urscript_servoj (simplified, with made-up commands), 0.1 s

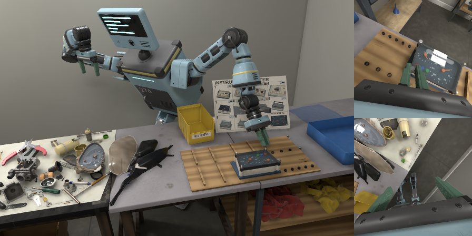R joints 149 40 -71 108 -57 115 -100, 393 -179 376, 0 0 -100, 0 -100 0, 110. L joints 45 136 -85 119 -15 -19 -16, 187 742 97, 34 57 -75, 87 -50 1, 13. Torso joints 327. Base. Camera 1243 1065 792, -70 -55 -46, -59 81 -7
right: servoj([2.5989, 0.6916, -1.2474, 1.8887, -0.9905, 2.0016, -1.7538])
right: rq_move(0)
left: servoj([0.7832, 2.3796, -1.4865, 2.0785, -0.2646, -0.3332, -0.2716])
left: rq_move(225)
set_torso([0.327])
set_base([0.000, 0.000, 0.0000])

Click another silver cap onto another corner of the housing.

left: servoj([0.7737, 2.3644, -1.4846, 2.0699, -0.2616, -0.3375, -0.2734])
left: rq_move(255)
